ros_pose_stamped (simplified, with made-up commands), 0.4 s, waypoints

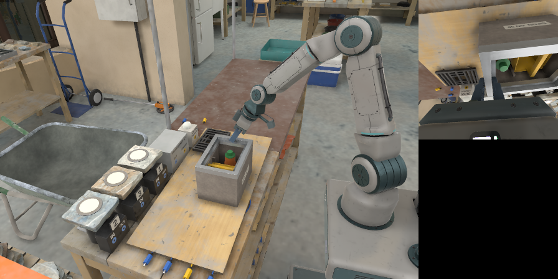R 529 -205 172, 48 0 -88, 8 100 4, 16. Base. Camera 303 783 867, 26 -78 -57, -96 -28 -6
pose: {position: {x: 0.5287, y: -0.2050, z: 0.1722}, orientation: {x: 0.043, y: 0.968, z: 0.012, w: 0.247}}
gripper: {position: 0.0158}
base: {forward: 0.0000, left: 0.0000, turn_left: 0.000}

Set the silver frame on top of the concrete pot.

pose: {position: {x: 0.5296, y: -0.2046, z: 0.1724}, orientation: {x: 0.043, y: 0.968, z: 0.013, w: 0.247}}
gripper: {position: 0.0298}
base: {forward: -0.0002, left: 0.0000, turn_left: 0.000}
